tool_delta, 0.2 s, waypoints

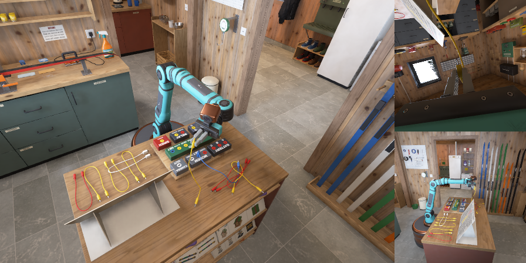R 17 607 603, -60 15 -79, 80 0 -60, 11. Base. Camera 979, 3 67 74, 100 -4 0

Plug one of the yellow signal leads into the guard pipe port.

R557486488500501500489 B500500500
